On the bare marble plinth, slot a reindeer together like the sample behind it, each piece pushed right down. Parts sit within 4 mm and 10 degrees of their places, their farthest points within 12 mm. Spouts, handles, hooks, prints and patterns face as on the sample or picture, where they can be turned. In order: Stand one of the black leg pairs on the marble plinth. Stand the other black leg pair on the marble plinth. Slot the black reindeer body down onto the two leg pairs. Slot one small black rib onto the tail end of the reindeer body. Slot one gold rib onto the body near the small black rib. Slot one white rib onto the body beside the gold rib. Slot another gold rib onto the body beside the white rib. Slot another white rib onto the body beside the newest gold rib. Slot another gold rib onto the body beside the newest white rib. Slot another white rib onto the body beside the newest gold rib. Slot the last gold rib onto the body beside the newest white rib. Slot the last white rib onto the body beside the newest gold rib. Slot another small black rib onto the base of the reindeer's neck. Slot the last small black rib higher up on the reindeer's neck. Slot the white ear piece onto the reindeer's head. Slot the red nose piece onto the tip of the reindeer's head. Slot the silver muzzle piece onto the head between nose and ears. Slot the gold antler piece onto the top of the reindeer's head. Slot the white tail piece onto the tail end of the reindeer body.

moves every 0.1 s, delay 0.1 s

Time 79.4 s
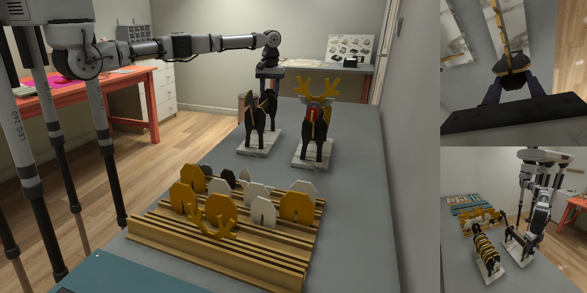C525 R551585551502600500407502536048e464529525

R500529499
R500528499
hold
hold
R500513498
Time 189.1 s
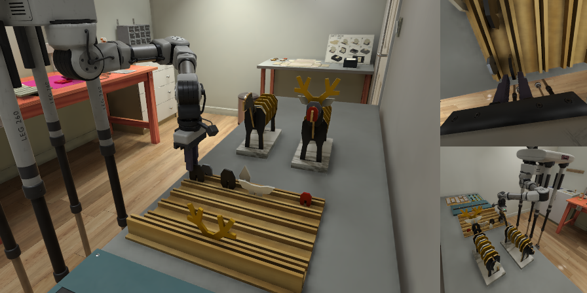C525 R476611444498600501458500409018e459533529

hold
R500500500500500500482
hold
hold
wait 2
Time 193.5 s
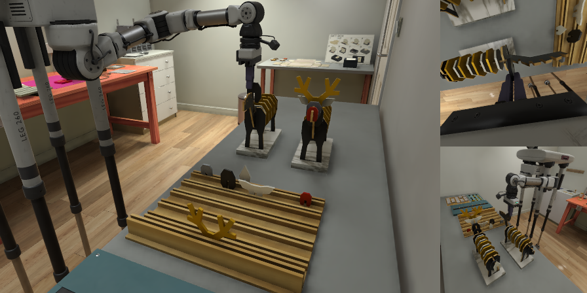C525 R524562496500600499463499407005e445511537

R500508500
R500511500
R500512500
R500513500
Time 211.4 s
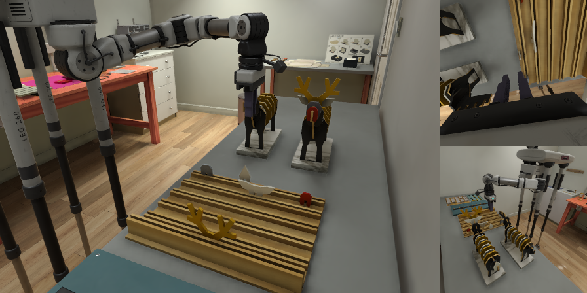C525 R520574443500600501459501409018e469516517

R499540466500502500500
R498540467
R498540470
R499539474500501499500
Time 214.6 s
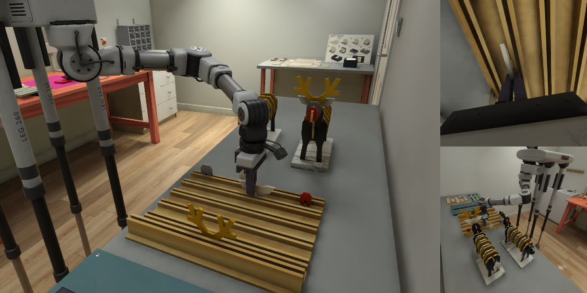C525 R520619423499600500456499410005e480539501

R500478501
R500465504
R500456508
R500451514500499501500
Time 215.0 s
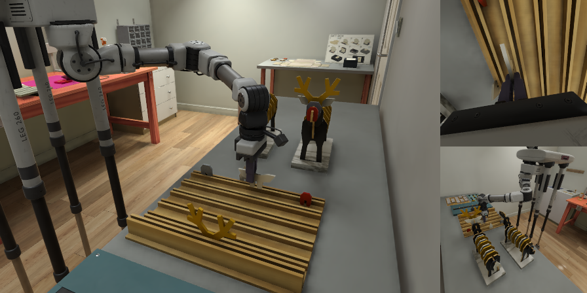C525 R520605425500600499456499410005e479532504

R500450521
R501451526500499500500e487479520
R501453529500498500500
R501454531
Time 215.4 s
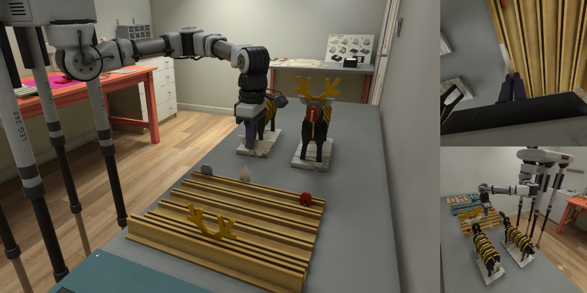C525 R520583435499600499458499409005e473522513

R500455532501499500500
R500456535500498500500
R501459538500498500500
R501463541
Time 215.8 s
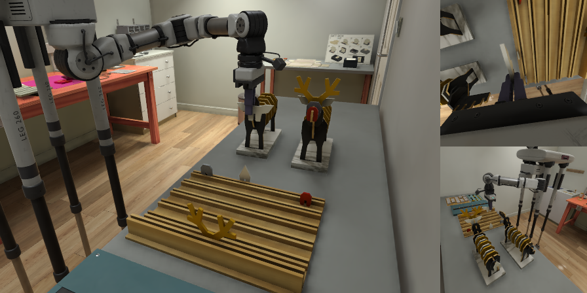C525 R520564451500600499461499408005e464512522

R501468544501499500500
R501476549
R501483551500499500500
R500490547500499500500
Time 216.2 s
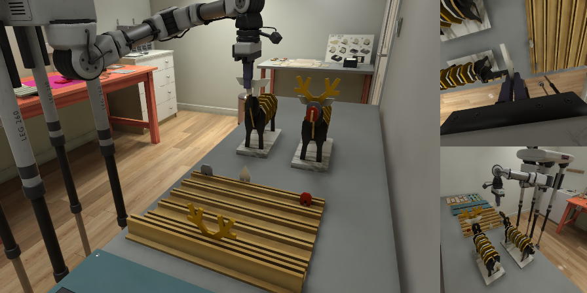C525 R520553471500600499462499408005e453508531

R500495540
R501503529501499500500
R501508518
R500509508
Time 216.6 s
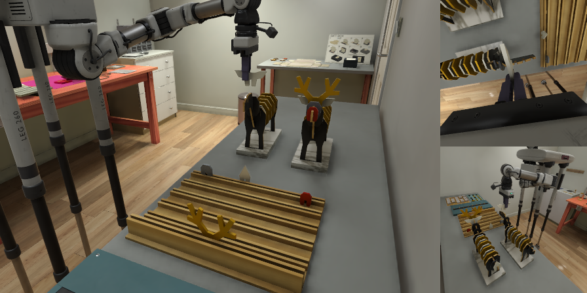C525 R520553485500600500463500407005e447509535

R500507502
R500506500
R500506500
hold
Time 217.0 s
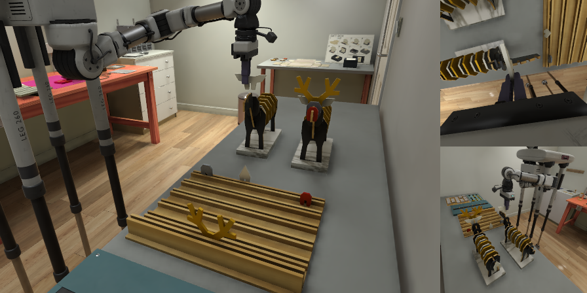C525 R520556485500600500463500407005e447511536

hold
hold
R500502499500499501500
R501504499
R501507500
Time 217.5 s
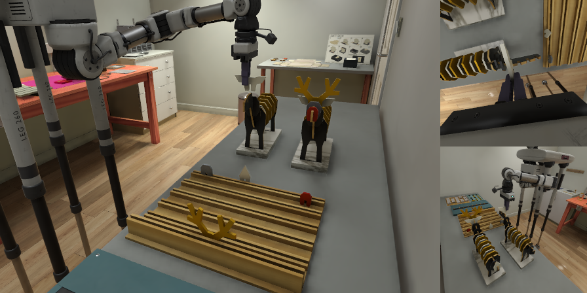C525 R520557485499600500464500407005e447511536

R501509501
R501510501
R501511502
R501514503
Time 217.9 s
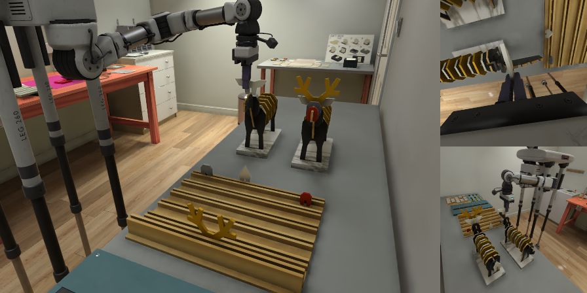C525 R520559485500600500464500407005e447513536

R502515504
R501512503
R501509502
hold
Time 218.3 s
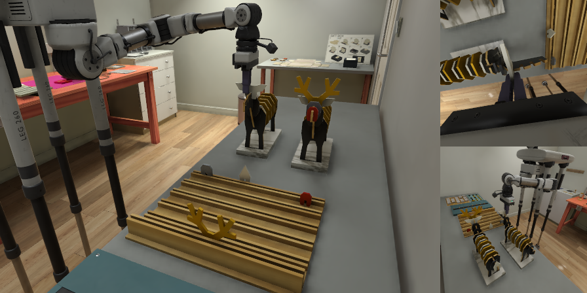C525 R521563486500600500464499407005e447515537

hold
hold
R500504502499500501500
R500504502498500501500
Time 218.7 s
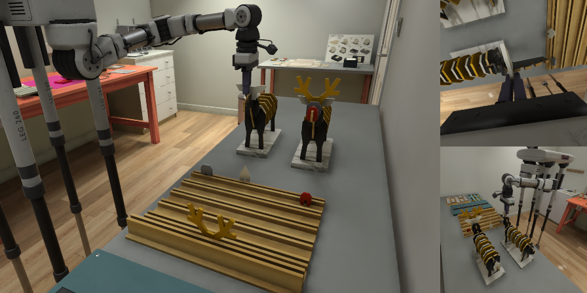C525 R521564486499600499463499407005e447515537

R501505502498499501500
R501507502
R501510503
R501512504
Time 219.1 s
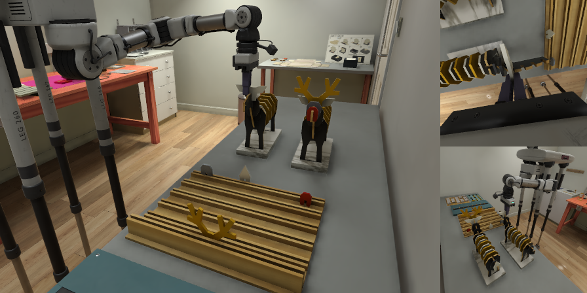C525 R521565486499600497464496407005e447516537

R501513504
hold
hold
hold
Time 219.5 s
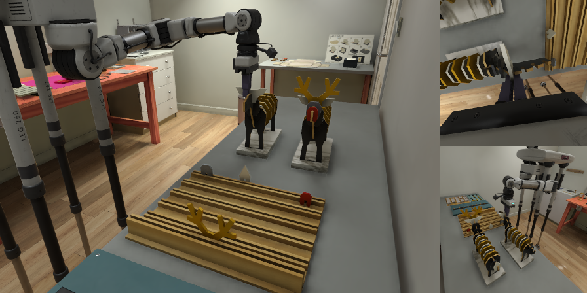C525 R521567487499600496463496407005e446517538

R501507503
R501509503503499500500
R501509503
R501508503
R501508503502500501500
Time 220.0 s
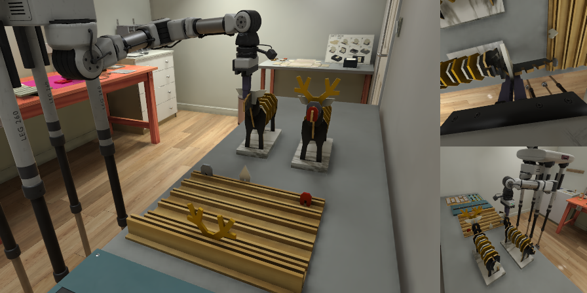C525 R521568487500600498464498407005e447517538

R501508503
R501508503501499501500
R501507503
R501505502
R500503500
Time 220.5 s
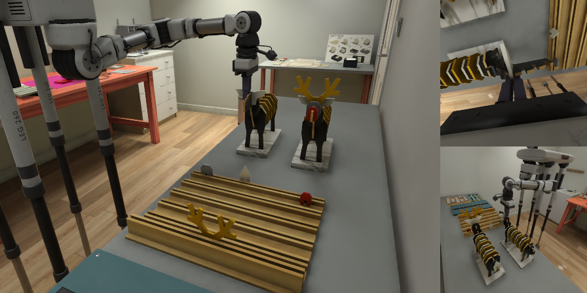C525 R521568487500600499463499407005e447517537

hold
hold
R500503501500500500510
R500503501500500500508
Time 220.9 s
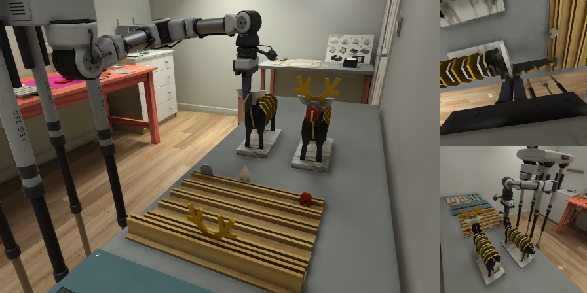C525 R521568487500600499464499407005e447517537

hold
hold
hold
R500495499
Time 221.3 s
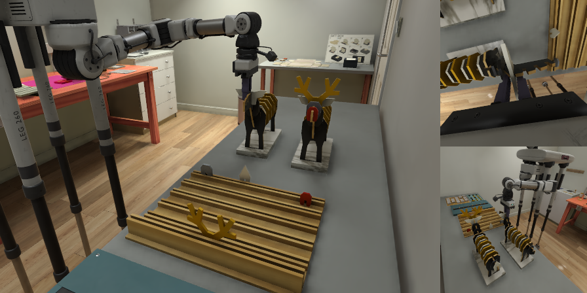C525 R521569487499600499464499407013e447517537

R500489499
R500479500e502493497
R501472498
R506471485
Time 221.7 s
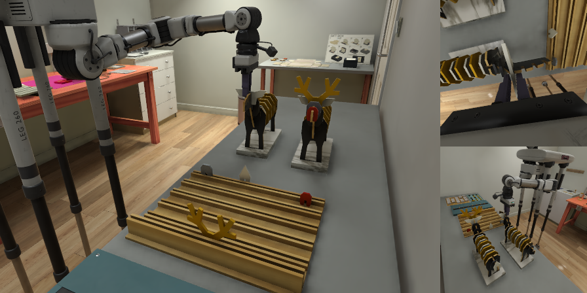C525 R521562487499600499464499407013e447514536

R512476470501501500506
R517490459
R519502454500501500500
R520509452500502500500
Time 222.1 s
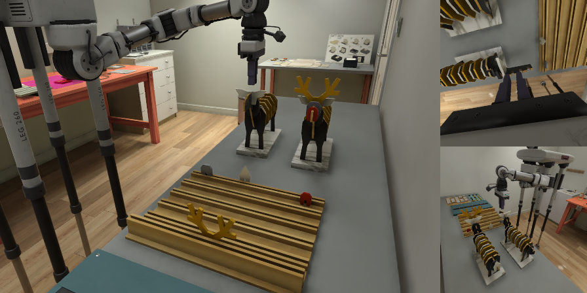C525 R527555473499600500463500407018e459510526

R520511452500502500500
R520513452
R519514453500502500500
R519518455
